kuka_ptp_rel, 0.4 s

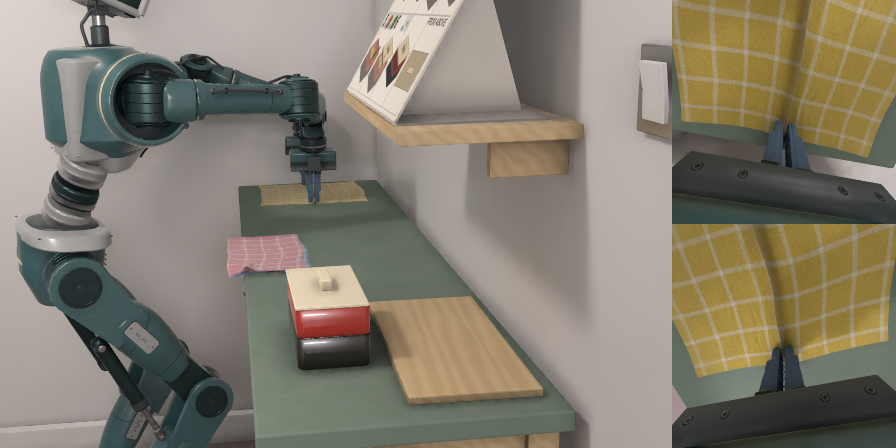R joints 88 9 -103 70 -87 73 -6, 525 0 814, 3 7 -100, 92 -40 0, 4. L joints 93 18 -121 46 -63 71 -92, 614 203 814, -3 -6 -100, -92 40 0, 6. Torso joints 331. Base. Camera -484 -1888 1281, 48 84 -24, 87 -50 -2

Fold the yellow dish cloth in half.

R: PTP_REL {A1 0.35, A2 0.05, A3 0.10, A4 0.32, A5 0.11, A6 0.32, A7 0.21}
R: GRIP(0.0)
L: PTP_REL {A1 0.63, A2 0.75, A3 -0.02, A4 1.43, A5 -0.21, A6 -0.39, A7 0.58}
L: GRIP(0.0)
